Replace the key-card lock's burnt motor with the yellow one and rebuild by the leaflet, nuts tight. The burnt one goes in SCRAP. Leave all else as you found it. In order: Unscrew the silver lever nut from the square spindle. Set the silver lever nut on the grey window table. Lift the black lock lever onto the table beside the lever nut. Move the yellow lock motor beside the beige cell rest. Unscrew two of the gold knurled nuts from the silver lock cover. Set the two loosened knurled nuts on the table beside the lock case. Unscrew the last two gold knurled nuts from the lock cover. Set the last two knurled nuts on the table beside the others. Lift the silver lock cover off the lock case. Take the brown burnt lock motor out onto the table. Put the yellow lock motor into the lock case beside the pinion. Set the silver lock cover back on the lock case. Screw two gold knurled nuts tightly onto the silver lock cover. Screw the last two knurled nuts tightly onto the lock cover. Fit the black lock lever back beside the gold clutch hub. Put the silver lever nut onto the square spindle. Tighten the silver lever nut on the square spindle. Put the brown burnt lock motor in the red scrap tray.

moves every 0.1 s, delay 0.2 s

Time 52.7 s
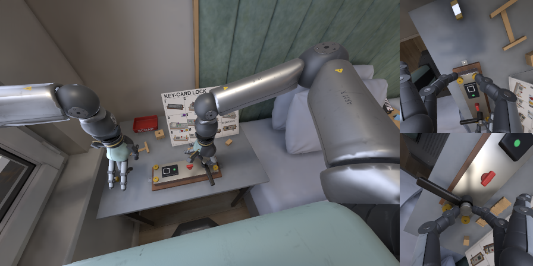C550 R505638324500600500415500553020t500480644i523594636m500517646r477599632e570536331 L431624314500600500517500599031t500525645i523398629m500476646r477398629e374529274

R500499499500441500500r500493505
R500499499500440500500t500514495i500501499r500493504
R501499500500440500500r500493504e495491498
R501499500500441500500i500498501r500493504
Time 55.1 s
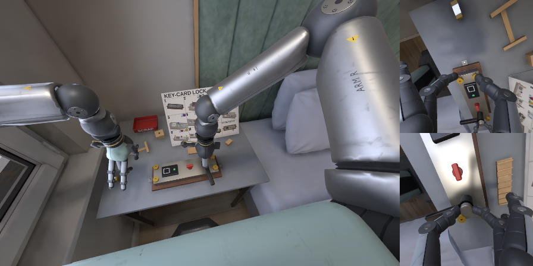C550 R505637324500600501495499600019t500480644i523580644m500517646r477578645e560516326 L431624314500600500517500599031t500525645i523398629m500476646r477398629e374529274

R501499499500500500500
hold
Rt500510497i500499500m500484494
Rt500504499m500494498
Rt500499500i500501500m500501500
Ri500501500
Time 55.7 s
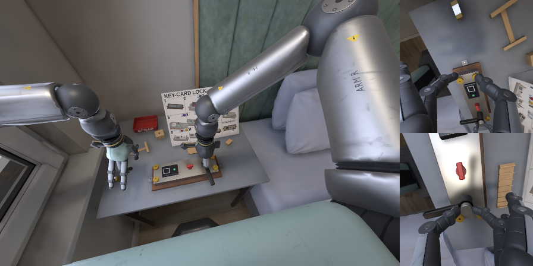C550 R505637324500600500491500600020t500480644i523579645m500518646r477578645e560516326 L431624314500600500517500599031t500525645i523398629m500476646r477398629e374529274

Rt500499500
Rt500499500m500500499
Rt500497500i500503499m500503500r500503499
Rt500496500m500504500
Ri500503498m500504500r500504498
Rt500499500i500506496r500512494
R500499499500504500500i500514490r500514492
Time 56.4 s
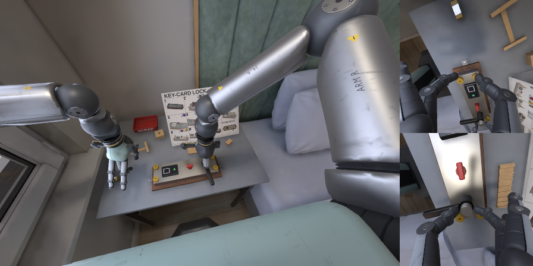C550 R505637324500600500491500600029t500476645i523584643m500522646r477580644e560516326 L431624314500600500517500599031t500525645i523398629m500476646r477398629e374529274

R500499499500525500500t500499500i500514490r500513491
R501500500500547500500i500511492r500511491
R501500500500557501500i500507494r500509493e507510504
R501499499500560501500i500504496
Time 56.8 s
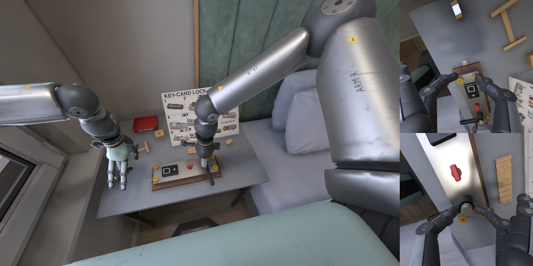C550 R505637324500600500516500599031t500475645i523596634m500524646r477594635e561517326 L431624314500600500517500599031t500525645i523398629m500476646r477398629e374529274

R501499499501560500500i500502498
R500499499501560500500i500502498r500501499
R500500499500559500500e504510503
R501500499500559500500
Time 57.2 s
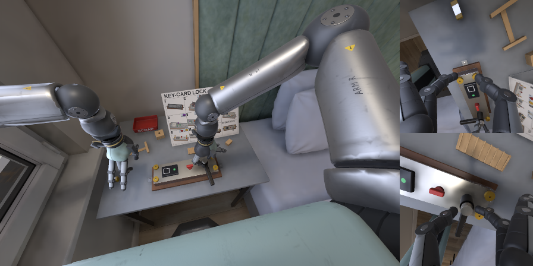C550 R505637324500600500587500549032t500474645i523599633m500524646r477602629e564521328 L431624314500600500517500599031t500525645i523398629m500476646r477398629e374529274

R501499499501560500500
R501499499501560500500i500503498e505510503
R501500499500560501500i500505495
R500499500500560501500i500504496
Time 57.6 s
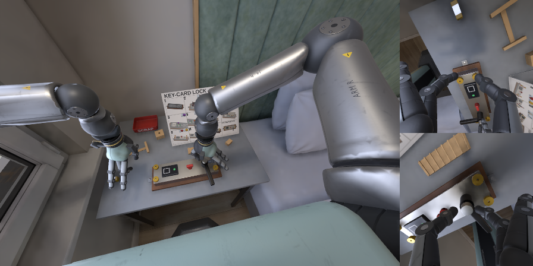C550 R505637324500600500593500463032t500474645i523598634m500524646r477602629e566526329 L431624314500600500517500599031t500525645i523398629m500476646r477398629e374528274

R500499499500560500500i500503497e502509502
R501500499501559500500
R500500499501559500500
R501499499500559500500e502509502
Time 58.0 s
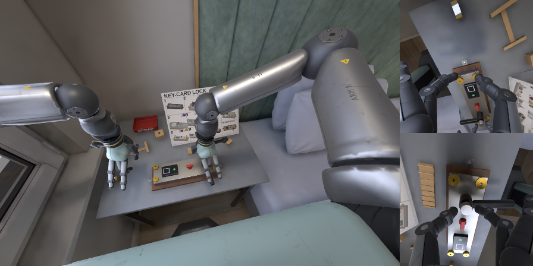C550 R504637324500600500528500404032t500474645i523602630m500524646r477602629e568530330 L431624314500600500517500599031t500525645i523398629m500476646r477398629e374528274

R501499499500560500500
R501499499500560500500
R500500499500560500500e501508501
R500500499501559500500e498498500
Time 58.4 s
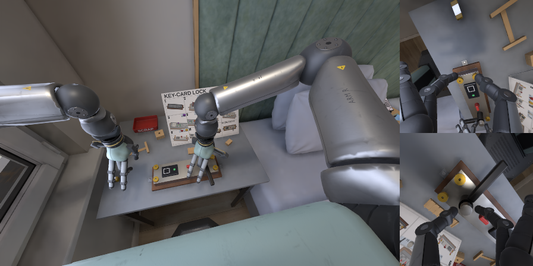C550 R505637324500600500442500418032t500474645i523602629m500524646r477602629e570534331 L431624314500600500517500599031t500525645i523398629m500476646r477398629e374529274

R500499499501559500500e499495500
R500499499501559501500
R501500499500559501500e504508501
R501500499500559500500e499497500
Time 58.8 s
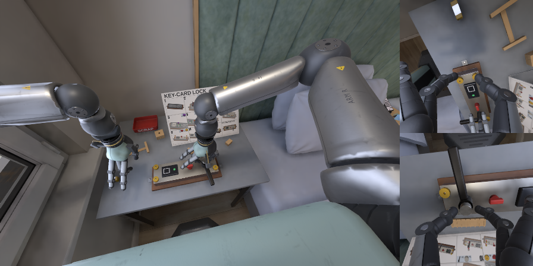C550 R505637324500600500400500494032t500474645i523602629m500524646r477602629e570535331 L431624314500600500517500599031t500525645i523398629m500476646r477398629e374529274

R501499499500560500500e497494499
R500499499501555500500
R501499499500534500500
R501499499500513501500
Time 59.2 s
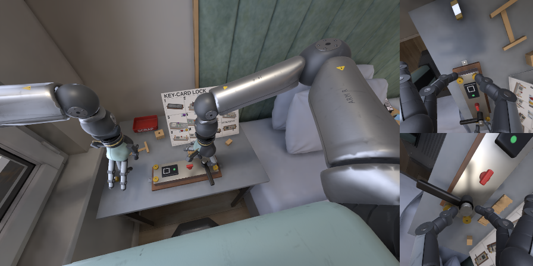C550 R505637324500600500432500573032t500474645i523602629m500524646r477602629e570535331 L431624314500600500517500599031t500525645i523398629m500476646r477398629e374528274

hold
hold
R501500500t500501500m500499500
Rt500504500m500496500
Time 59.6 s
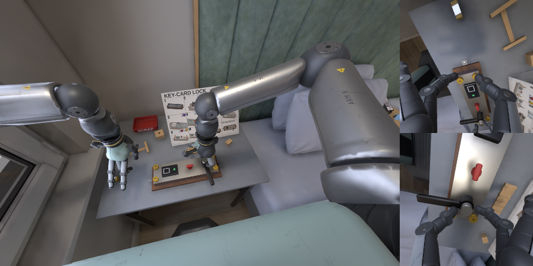C550 R505637324500600500449500586032t500474645i523602629m500524646r477602629e571536331 L431623314500600500517500599031t500525645i523398629m500476646r477398629e374528274

hold
Rt500504500m500496500
Rt500504500m500496500
R501499499500496500500t500500501m500500501
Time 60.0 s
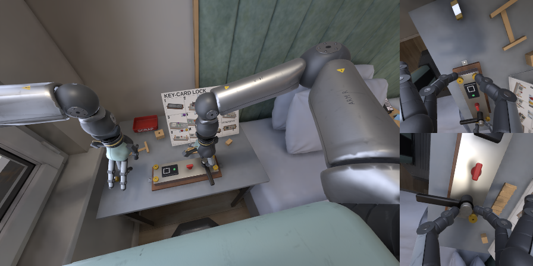C550 R505637324500600500449500586026t500477645i523602629m500521646r477602629e571536331 L431623314500600500517500599031t500525645i523398629m500476646r477398629e374528274

R501500499500475500500t500505498i500498502m500492497r500498502e496494499
R501500499500453499500t500511496i500495504m500483493r500496504
R500499499500442500500t500514495i500494505m500479491r500494505
R500499499500441500500t500513495i500494505r500494505e497492499
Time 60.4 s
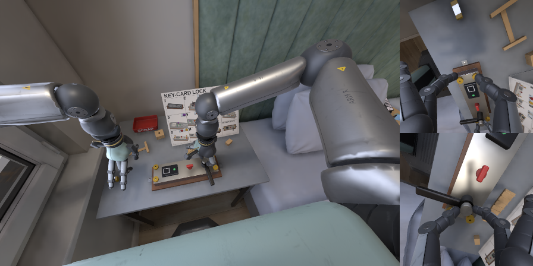C550 R505637324500600500428500570021t500479645i523601630m500518646r477602630e571535331 L431623314500600500517500599031t500525645i523398629m500476646r477398629e374528274

R501498499500441500500t500514495i500494505m500480492r500494505
R501498499500440500500i500493505r500494505e495490498
R500499499500441500500i500493504r500493505
R500499500500440500500i500493504
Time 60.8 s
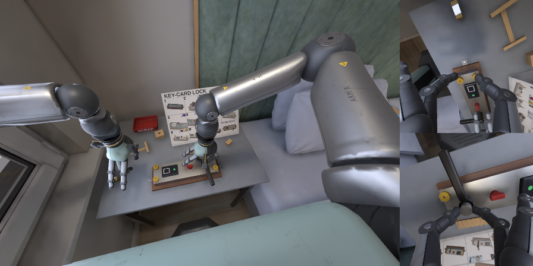C550 R505638324500600500401500489019t500480644i523594636m500517646r477595635e569532330 L431624314500600500517500599031t500525645i523398629m500476646r477398629e374529274

R500499499500440499500i500493504e494490498
R501499500500441499500i500493504r500496502
R501499499500440500500i500493504r500496502e494489497
R501499499499441500500i500494503r500496502
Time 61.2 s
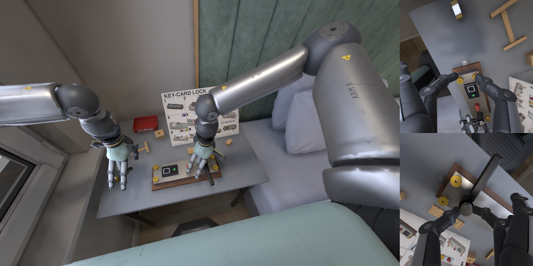C550 R505637324500600501448501415019t500481644i523585641m500517646r477589640e567527329 L431624314500600500517500599031t500525645i523398629m500476646r477398629e374528274

R500499499500441500500r500495502
R500499500500441500500e493490497
R501499500500441500500r500495502
R501499499500440500500
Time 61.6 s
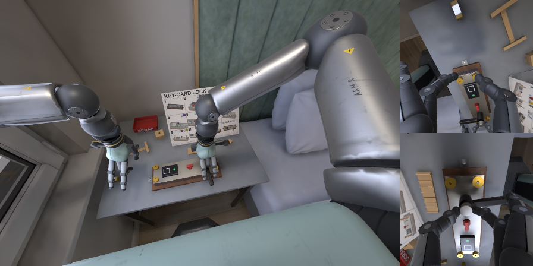C550 R505637324500600500533500406019t500481644i523579645m500517646r477582643e565523328 L431624314500600500517500599031t500525645i523398629m500476646r477398629e374529274

R501499499500441500500e492490496
R500499499500440499500e495496499
R500499499500441499500
R501500499499440500500
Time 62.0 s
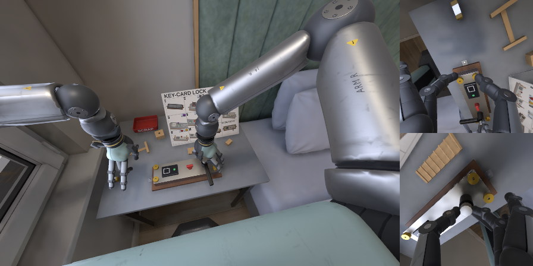C550 R505637324500600500594500467019t500481644i523578645m500517646r477579644e562518327 L431624314500600500517500599031t500525645i523398629m500476646r477398629e374529274

R501499499500441500500e502502501
R501499499500441500500
R501499499499441500500
R500499499500441500500
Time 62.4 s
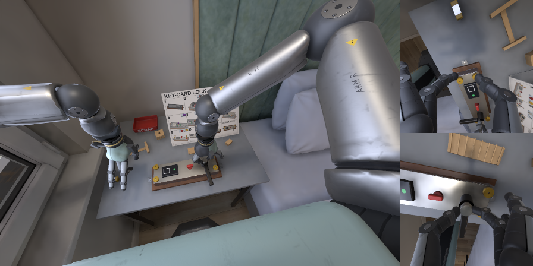C550 R505637324500600500584500554019t500481644i523578645m500517646r477579644e562518327 L431624314500600500517500599031t500525645i523398629m500476646r477398629e374529274

R500499499500441500500
R500499499500444500500
R501499500500465500500
R501499500500488500500
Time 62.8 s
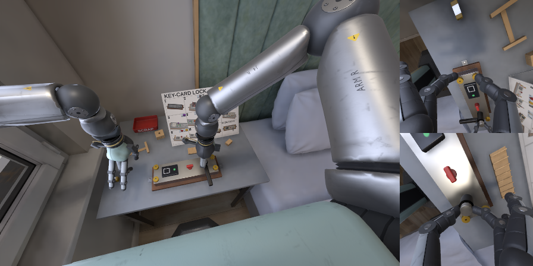C550 R505637324500600500512500599019t500481644i523578645m500517646r477579644e560515326 L431624314500600500517500599031t500525645i523398629m500476646r477398629e374529274

hold
hold
Rt500510496m500485494r500499501
Rt500503499m500495499r500499500
Rt500499500m500501500r500500499
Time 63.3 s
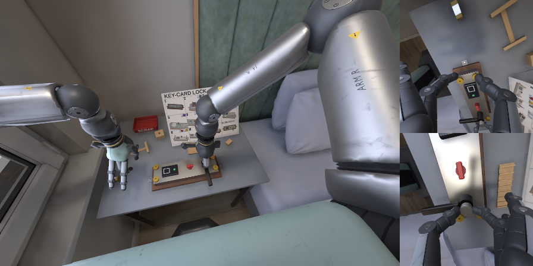C550 R505637324500600500491500600019t500481644i523578645m500517646r477579644e559514325 L431624314500600500517500599031t500525645i523398629m500476646r477398629e374529274

Rr500501500
Rt500499500r500501500
Rt500499500m500500499
Rt500497500m500502500
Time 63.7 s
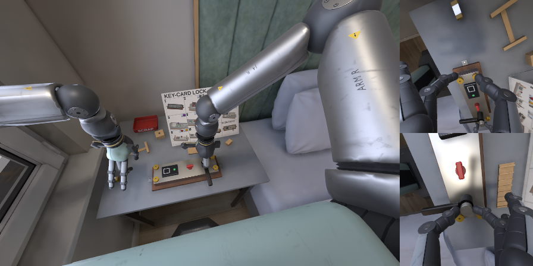C550 R505637324500600500491500600023t500479644i523578645m500519646r477579644e559514325 L431624314500600500517500599031t500525645i523398629m500476646r477398629e374529274

Rt500497500m500503500
Rm500502500
Ri500511494m500502500r500511494
R501500499500503500500t500499500i500516491m500502500r500514492
